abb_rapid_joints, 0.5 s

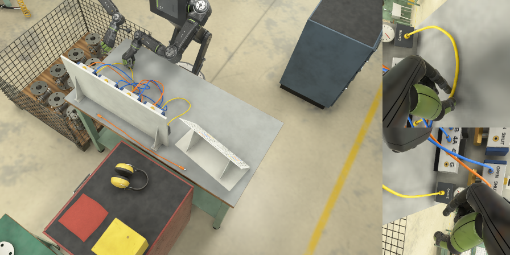R joints 73 65 -100 133 6 -67 31, 461 -261 935, 53 -53 -67, 71 70 0, 17, tips 15 24 124, 15 69 126, 7 44 74, -10 40 66, -21 39 59. L joints 61 -2 -103 95 14 -88 56, 407 -100 815, 32 38 -87, -76 65 0, 0, tips 15 -35 124, 16 -58 125, 6 -43 74, -10 -40 66, -22 -39 59. Torso joints 444. Base. Camera 1389 955 2550, -42 -24 -88, -54 84 3
T_ROB_R: MoveAbsJ [72.6,65.3,-100.4,133.2,5.6,-67.0,30.6], vmax, fine, tool0;
T_ROB_R: g_MoveTo 17.5;
T_ROB_R: Set_thumb [15.0,23.9,124.1];
T_ROB_R: Set_index [15.5,69.3,125.6];
T_ROB_R: Set_middle [6.5,43.5,74.1];
T_ROB_R: Set_ring [-10.0,40.1,65.9];
T_ROB_R: Set_little [-21.5,39.0,59.4];
T_ROB_L: MoveAbsJ [60.9,-1.5,-103.2,94.9,13.5,-87.9,56.1], vmax, fine, tool0;
T_ROB_L: g_MoveTo 0.3;
T_ROB_L: Set_thumb [15.4,-35.4,123.7];
T_ROB_L: Set_index [16.0,-58.1,125.0];
T_ROB_L: Set_middle [6.4,-43.2,73.6];
T_ROB_L: Set_ring [-10.2,-40.3,65.6];
T_ROB_L: Set_little [-21.5,-39.1,59.0];
Set_torso [444.2];
Set_base [0.0,0.0,0.0];

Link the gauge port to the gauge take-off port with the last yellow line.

T_ROB_R: MoveAbsJ [72.6,65.3,-100.4,133.2,5.6,-67.1,30.6], vmax, fine, tool0;
T_ROB_R: g_MoveTo 17.8;
T_ROB_R: Set_thumb [15.7,23.7,124.0];
T_ROB_R: Set_index [15.7,69.3,124.8];
T_ROB_R: Set_middle [6.5,43.6,74.2];
T_ROB_R: Set_ring [-10.0,40.0,65.8];
T_ROB_R: Set_little [-21.0,39.1,59.2];
T_ROB_L: MoveAbsJ [60.4,0.5,-104.0,99.2,12.4,-89.9,56.9], vmax, fine, tool0;
T_ROB_L: g_MoveTo 0.0;
T_ROB_L: Set_thumb [15.2,-40.5,122.2];
T_ROB_L: Set_index [16.2,-52.9,123.6];
T_ROB_L: Set_middle [6.5,-43.3,68.4];
T_ROB_L: Set_ring [-10.1,-40.2,60.2];
T_ROB_L: Set_little [-20.9,-40.2,54.3];
Set_base [0.0,0.1,0.0];
